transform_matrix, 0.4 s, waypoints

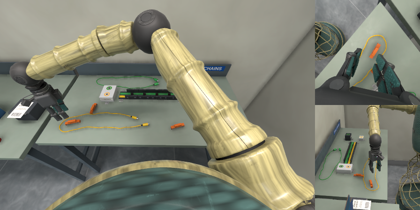R 584 411 139, -2 1 -100, 95 32 -2, 42. Base. Head -8 50. Camera 127 -10 663, 64 -9 -76, -14 -99 0
matrix: -0.319 0.947 -0.023 0.584 0.948 0.319 0.005 0.411 0.012 -0.020 -1.000 0.139; gripper: 0.042
base: 0.000 0.000 0.000
head: -0.138 0.866

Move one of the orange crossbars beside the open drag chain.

matrix: -0.106 0.994 0.001 0.614 0.994 0.106 0.002 0.423 0.002 0.001 -1.000 0.090; gripper: 0.038
head: -0.136 0.866
